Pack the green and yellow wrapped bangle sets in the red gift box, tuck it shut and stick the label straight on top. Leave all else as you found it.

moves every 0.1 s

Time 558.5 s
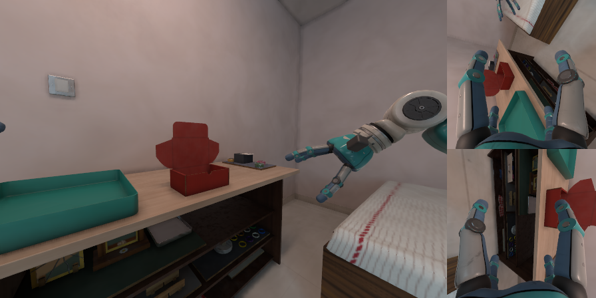C504 R552521344433565538512459591126t500427623i572500623m500572623r428500623e625526277 L437500284563544565553537424126t500573623i573500623m500427623r427500623e385535212 E476504

R500499499 L500499499
E500510
E501536
E503568
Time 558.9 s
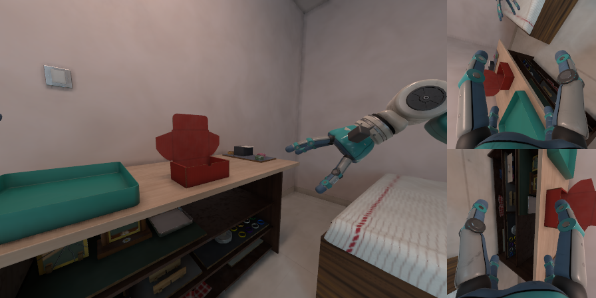C509 R552519344434565538512459591126t500427623i572500623m500572623r428500623e626525277 L437499284563544564553537424126t500573623i573500623m500427623r427500623e385534212 E476509

E504596
E504606
E503596
E502567
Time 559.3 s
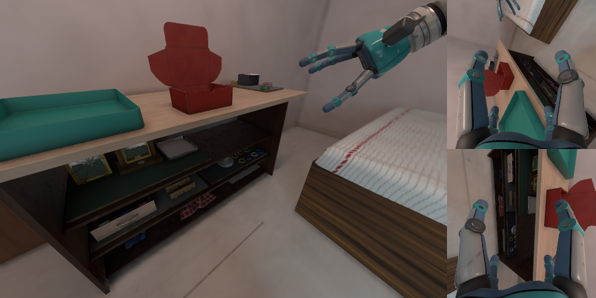C533 R554511345434565539513459590126t500427623i572500623m500572623r428500623e626516277 L438490287564544563551537423126t500573623i573500623m500427623r427500623e384525216 E477533

hold
hold
hold
hold
hold
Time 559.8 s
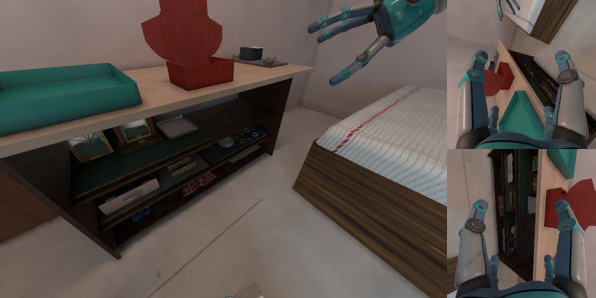C538 R554509345434565539513459590126t500427623i572500623m500572623r428500623e626515277 L438489288564544563551537423126t500573623i573500623m500427623r427500623e384524217 E477538

hold
hold
R500495500e502494499 L501495500e494492496
R500488500e506483499 L501488500e486478490
R501481499e508473498 L500481499e482466486
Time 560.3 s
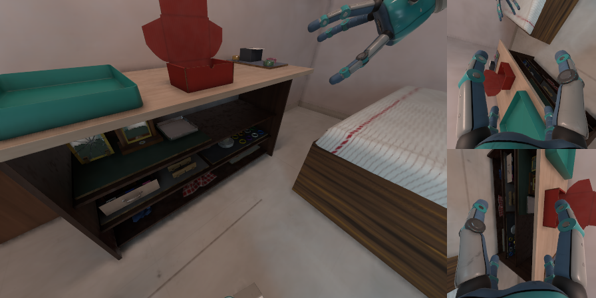C538 R554509345434565539513459590126t500427623i572500623m500572623r428500623e628514277 L438488288564544563551537423126t500573623i573500623m500427623r427500623e381522215 E477538

R501475499e508469498 L500475498e483462488
R500471499e507467501 L500471499e485460492
R500474500e506470500 L500474500e488464493
R500479500e504475498 L500479500e493470492
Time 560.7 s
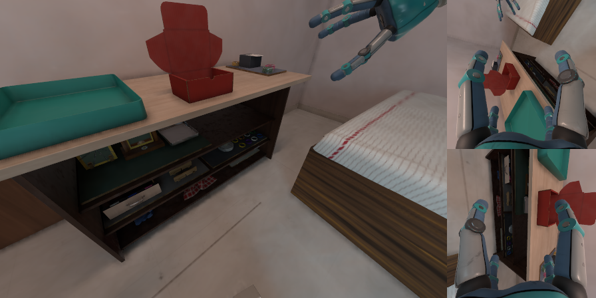C538 R554507346434565539514459590126t500427623i572500623m500572623r428500623e631510277 L438487288564544563551537423126t500573623i573500623m500427623r427500623e375515212 E477538

R500480499e503475498 L500480499e494472492
R500479499e504474498 L500479499e493470492
R500482500e504475497 L500482500e494471491
R500487500e503479496 L500488500e495475490
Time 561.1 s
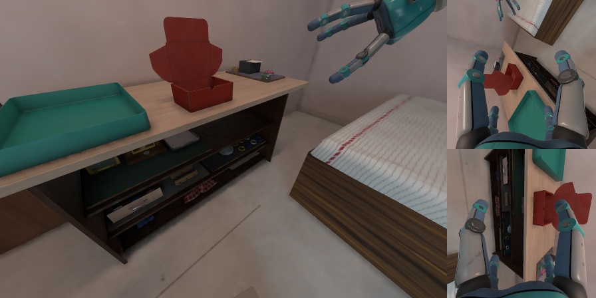C538 R554509346434564539514459590126t500427623i572500623m500572623r428500623e632508277 L438489288564544563551538423126t500573623i573500623m500427623r427500623e372511209 E477538

Re503488497 Le496485492
hold
hold
hold
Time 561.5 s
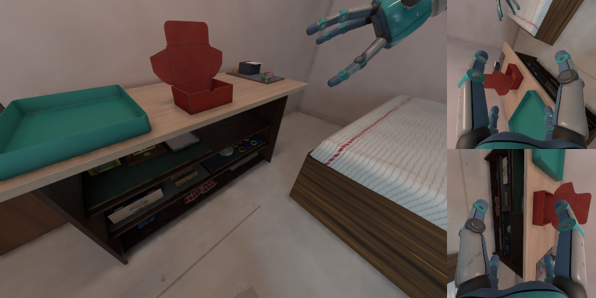C538 R554510346434565539514459590126t500427623i572500623m500572623r428500623e633506276 L438490288564544563551537423126t500573623i573500623m500427623r427500623e371509206 E477538

hold
hold
B501500496
B503500490
B504500483
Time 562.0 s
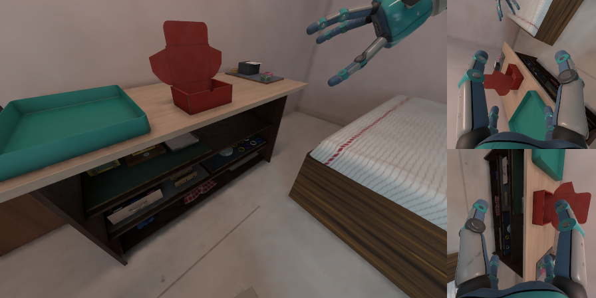C538 R554510346434565539514459590126t500427623i572500623m500572623r428500623e633506276 L438490288564544563551537423126t500573623i573500623m500427623r427500623e371509206 E477538

B506499476
R502499498 L501498499 B508499470
B509498466
B510497461
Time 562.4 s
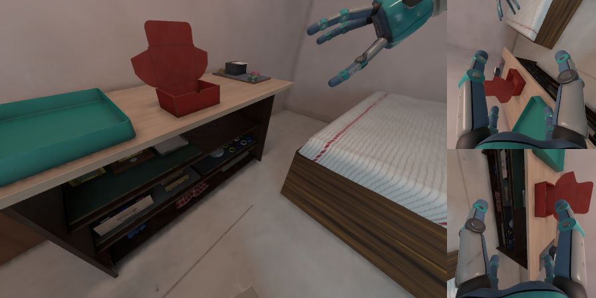C538 R554510346434565539514459590126t500427623i572500623m500572623r428500623e633506276 L438490289564544563551537423126t500573623i573500623m500427623r427500623e371509207 E477538

B512496457
L501499500 B514495455
L501499501 B515494452
B516493450
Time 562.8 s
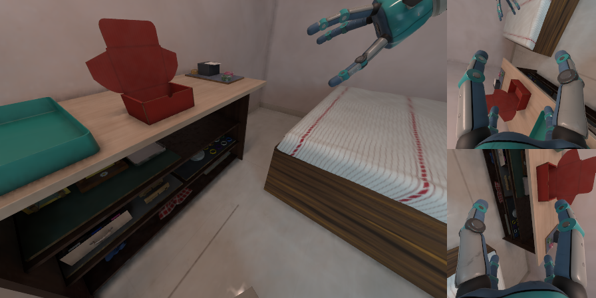C538 R554510346434565539514459590126t500427623i572500623m500572623r428500623e633506276 L438490289564544563551537423126t500573623i573500623m500427623r427500623e371509207 E477538

B517491448
R501499501 B519490447
B521489445
B522487444
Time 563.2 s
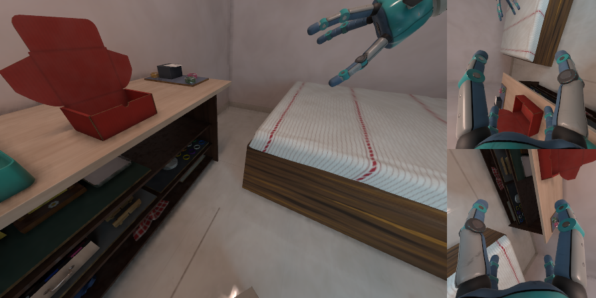C538 R555510346434564539514459590126t500427623i572500623m500572623r428500623e633506276 L438489289564544563551538423126t500573623i573500623m500427623r427500623e371509207 E477538

R500499500 B523486442
B524485440
B524483438
B524482435
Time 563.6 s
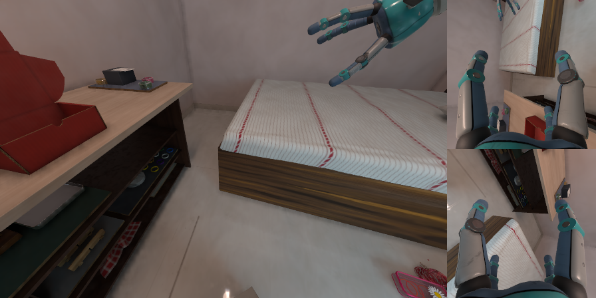C538 R555510346434565539514459590126t500427623i572500623m500572623r428500623e633506276 L438489289564544563551538423126t500573623i573500623m500427623r427500623e371509207 E477538

L501499500 B524480434
B524478434
B524476434
B523474435
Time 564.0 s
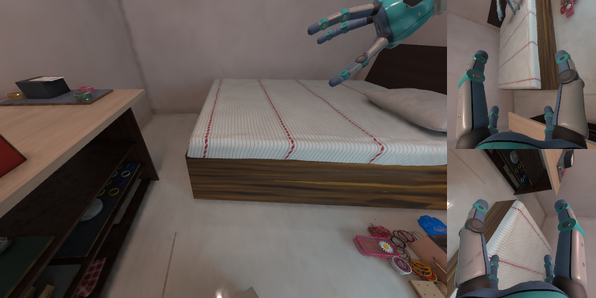C538 R555510346434565539514459590126t500427623i572500623m500572623r428500623e633506276 L439490289564544563551537423126t500573623i573500623m500427623r427500623e371509207 E477538

B523472435
R501499500 B522470436
B522468437
B521466440
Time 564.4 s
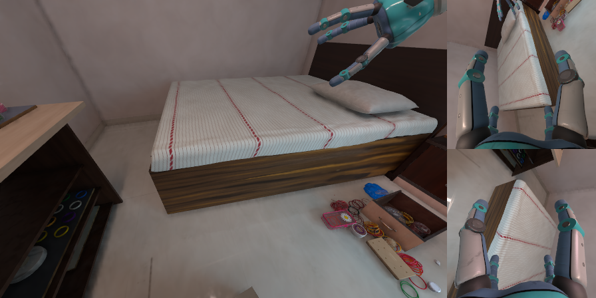C538 R555510346434565539514459590126t500427623i572500623m500572623r428500623e633506276 L439489289564544563551538423126t500573623i573500623m500427623r427500623e371509207 E477538

B520465442
B518463445
B517461449
B517459452
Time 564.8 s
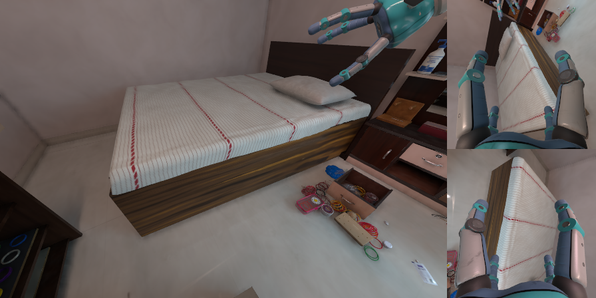C538 R555510346434564539514459590126t500427623i572500623m500572623r428500623e633506276 L439489289564544563551538423126t500573623i573500623m500427623r427500623e371509207 E477538

B517457455
B517456460
B517454465
R500499500 B517453470
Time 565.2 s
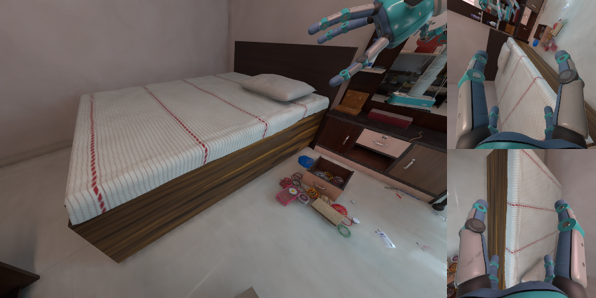C538 R555510346434564539514459590126t500427623i572500623m500572623r428500623e633506276 L439489289564544563551538423126t500573623i573500623m500427623r427500623e371509207 E477538

B518452474
B517451480
B515451485
B514450491
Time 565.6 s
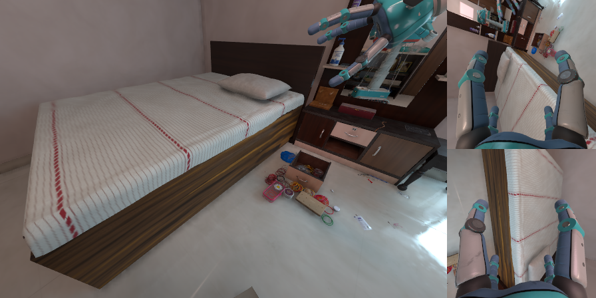C538 R555510346434565539513459590126t500427623i572500623m500572623r428500623e633506276 L439490289564544563551537423126t500573623i573500623m500427623r427500623e371509207 E477538

R500499500 B512449498
R499499501 B509449504
B507448509
hold
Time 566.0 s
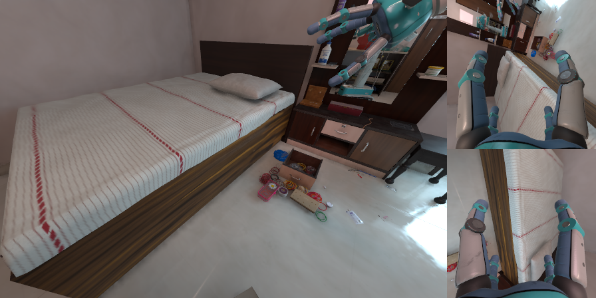C538 R555510346434565539514459590126t500427623i572500623m500572623r428500623e633506276 L439490289564544563551537423126t500573623i573500623m500427623r427500623e371509207 E477538

B504448515
B504448512
B506448511
B508448519
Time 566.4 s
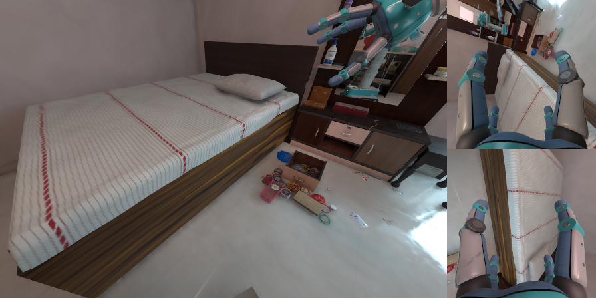C538 R555510346434565539514459590126t500427623i572500623m500572623r428500623e633506276 L439489289564544563551538423126t500573623i573500623m500427623r427500623e371509207 E477538

R499499500 B509448534
L499499499 B510449546
B512449555
B513450562
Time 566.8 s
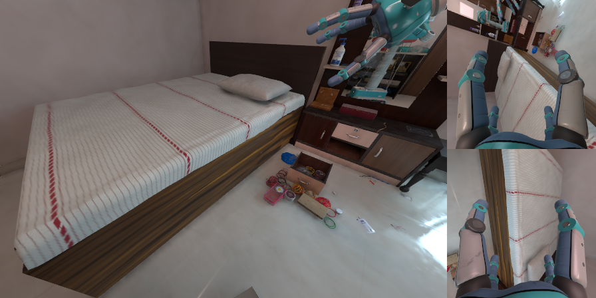C538 R554510346434564539514459590126t500427623i572500623m500572623r428500623e633506276 L438489288564544563551538423126t500573623i573500623m500427623r427500623e371509207 E477538

R499499501 L499499500 B514451568
B515452573
B516454577
B518455581
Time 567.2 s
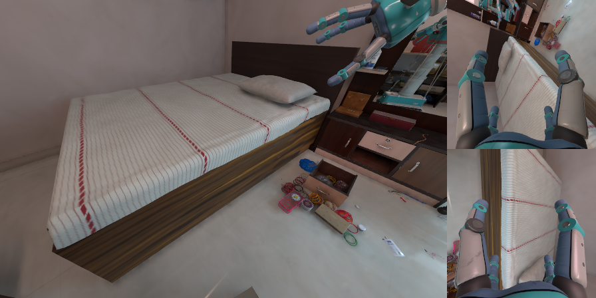C538 R554510346434564539514459590126t500427623i572500623m500572623r428500623e633506277 L438489288564544563551538423126t500573623i573500623m500427623r427500623e371509207 E477538

R499499500 B519457585
R499500500500499500500 B520458589
L500499499 B522460592
R500499500 B524462595
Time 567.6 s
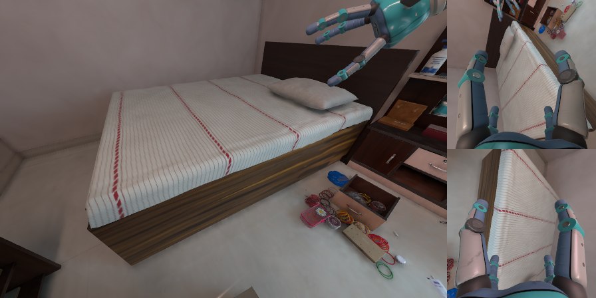C538 R554510346434564539513459590126t500427623i572500623m500572623r428500623e632506277 L438489288564544563551538423126t500573623i573500623m500427623r427500623e371509207 E477538

B525464600
R499499500 B525466604
L500499500500499500500 B526468606
B528471606
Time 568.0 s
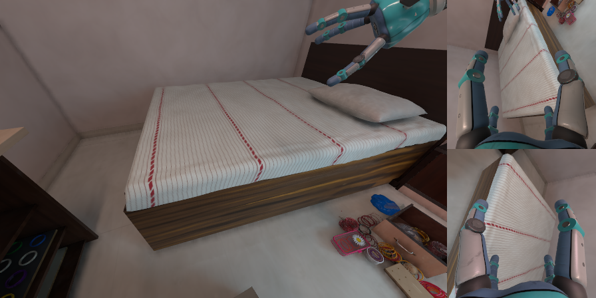C538 R554510346434564539513459590126t500427623i572500623m500572623r428500623e632506277 L438489288563544564552538423126t500573623i573500623m500427623r427500623e371509207 E477538

B528473610
B527475613
B527478614
R499499500 L499499499 B526481614
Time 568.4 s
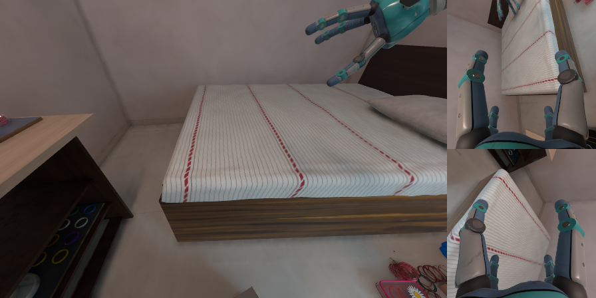C538 R554510346434564539513459590126t500427623i572500623m500572623r428500623e632506277 L438489288563544564552538423126t500573623i573500623m500427623r427500623e370509206 E477538

B525483616
B525486618
B524490616
B524492618
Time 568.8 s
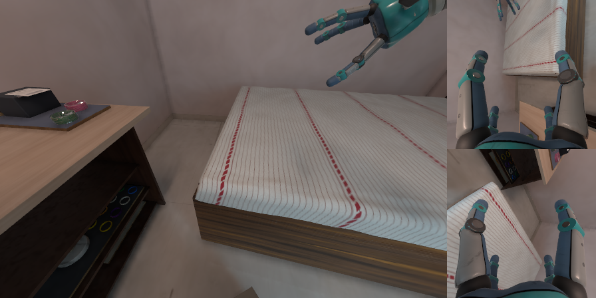C538 R554510346434565538513459590126t500427623i572500623m500572623r428500623e633506277 L438489288563544564552537423126t500573623i573500623m500427623r427500623e371509206 E477538

B525496618
B525499616
B526501613
R500498499 B527504606
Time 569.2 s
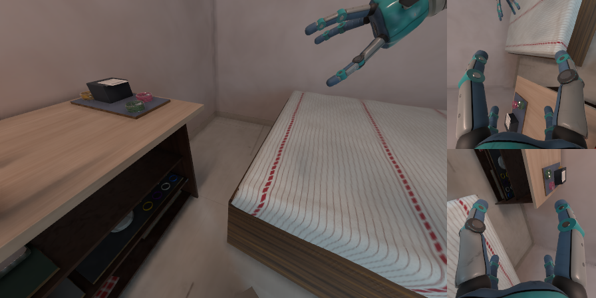C538 R553510346434564539513459590126t500427623i572500623m500572623r428500623e632506277 L438489288563544564552537423126t500573623i573500623m500427623r427500623e371509206 E477538

B527507598
B527509591
B527511580
B527513565
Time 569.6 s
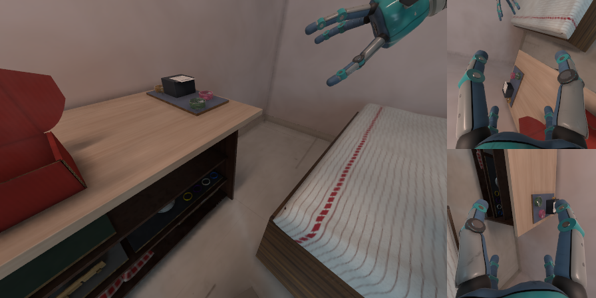C538 R553510346434564538513459590126t500427623i572500623m500572623r428500623e632506277 L438489288563544564552538423126t500573623i573500623m500427623r427500623e371509206 E477538

B526515555
R501499499 B525516553
B523518552
B521519550
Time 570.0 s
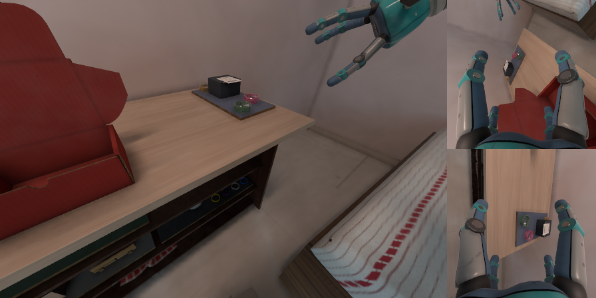C538 R554510346434565538513459590126t500427623i572500623m500572623r428500623e633506277 L438489288563544564552537423126t500573623i573500623m500427623r427500623e371509206 E477538

L500499500500501500500 B519521546
B517523542
R500499499500501500500 B516524539
B515526536
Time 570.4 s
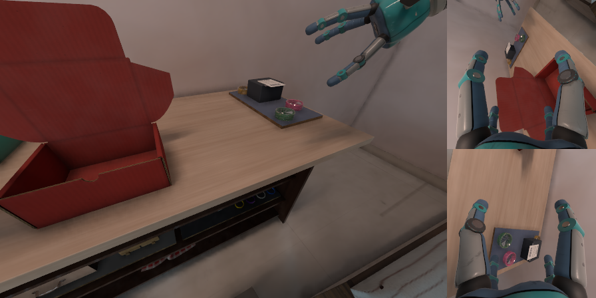C538 R554510346434565539513459590126t500427623i572500623m500572623r428500623e633506277 L438489288564544563551537423126t500573623i573500623m500427623r427500623e371509206 E477538

B514527532
B512528527
B512530523
B512531519
